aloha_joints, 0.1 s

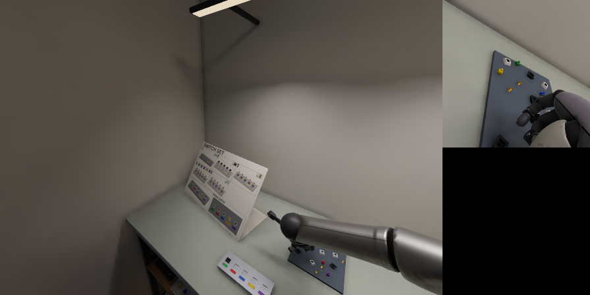R joints 125 38 38 99 -104 -69 126, 561 -236 30, 12 7 -99, 43 -90 -1, 21, tips 14 16 91, 14 63 91, 5 36 62, -9 34 55. Torso joints 711. Base. Camera 144 5 562, 93 7 -36, 7 -100 0
[2.185, 0.659, 0.657, 1.723, -1.812, -1.213, 2.199, 0.26, 0.014, 0.016, 0.091, 0.014, 0.063, 0.091, 0.005, 0.036, 0.062, -0.009, 0.034, 0.055, 0.711, 0.000, 0.000, 0.000]

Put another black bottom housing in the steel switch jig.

[2.178, 0.662, 0.648, 1.718, -1.823, -1.203, 2.201, 0.26, 0.014, 0.015, 0.091, 0.013, 0.063, 0.091, 0.005, 0.037, 0.062, -0.008, 0.034, 0.055, 0.711, 0.000, 0.000, 0.000]
